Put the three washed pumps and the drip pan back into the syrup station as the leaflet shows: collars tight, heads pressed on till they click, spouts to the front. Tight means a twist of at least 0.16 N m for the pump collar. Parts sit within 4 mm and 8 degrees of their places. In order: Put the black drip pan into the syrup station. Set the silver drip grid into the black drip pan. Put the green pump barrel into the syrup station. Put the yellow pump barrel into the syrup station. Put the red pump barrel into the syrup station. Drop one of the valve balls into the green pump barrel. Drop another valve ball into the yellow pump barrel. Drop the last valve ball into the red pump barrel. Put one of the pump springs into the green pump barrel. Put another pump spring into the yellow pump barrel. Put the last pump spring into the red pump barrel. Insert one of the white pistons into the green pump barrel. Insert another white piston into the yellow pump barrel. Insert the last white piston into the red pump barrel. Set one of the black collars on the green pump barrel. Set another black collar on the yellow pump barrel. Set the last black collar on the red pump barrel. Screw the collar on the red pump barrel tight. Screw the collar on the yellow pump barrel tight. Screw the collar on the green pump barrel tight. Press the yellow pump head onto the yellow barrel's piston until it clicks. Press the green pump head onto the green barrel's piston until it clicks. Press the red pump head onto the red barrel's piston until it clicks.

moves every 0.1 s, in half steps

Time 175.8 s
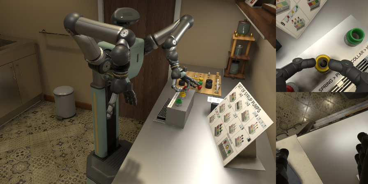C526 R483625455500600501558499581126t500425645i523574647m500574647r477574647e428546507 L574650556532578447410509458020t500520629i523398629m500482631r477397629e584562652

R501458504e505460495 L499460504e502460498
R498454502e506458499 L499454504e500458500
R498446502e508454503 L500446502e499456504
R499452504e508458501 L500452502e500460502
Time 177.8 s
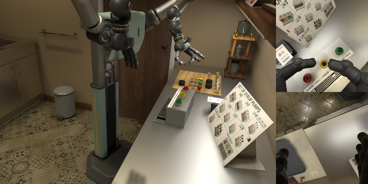C526 R483580455500600501558499581126t500425645i523574647m500574647r477574647e428502507 L574606556532578447410509458020t500520629i523398629m500482631r477397629e584517652

hold
hold
L501498504
hold
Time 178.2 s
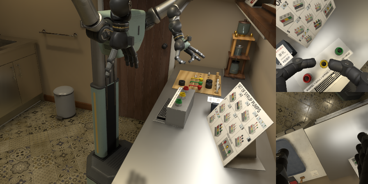C526 R483580454500600501558499581126t500425645i523574647m500574647r477574647e428501507 L574605556532578447410509458020t500520629i523398629m500482631r477397629e584516652

hold
L507506521502496502500t500502500m500498500
L516514540504490503500
L526524561506482503500
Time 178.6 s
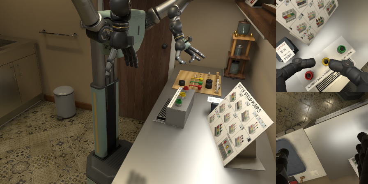C526 R483580454500600501558499581126t500425645i523574647m500574647r477574647e428501507 L576607560533580450411509455022t500521629i523398629m500481631r477397629e585517654

L533530576507478505500
L538536586509476505500e510514541
L541540591511474507500e508512543
L539538592509474507500
